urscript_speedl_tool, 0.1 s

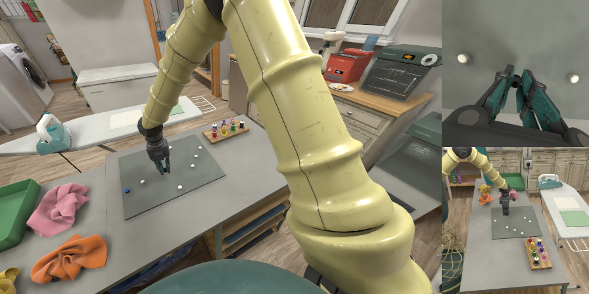R -261 552 498, 0 100 0, 95 0 32, 15. Base. Camera 626, 0 65 76, 100 0 0

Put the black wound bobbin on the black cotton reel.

speedl(in_tool([0.106, 0.214, -0.029, 0.00, 0.00, 0.00]), a=5)
rq_move(254)
set_base([0.000, 0.000, 0.00])
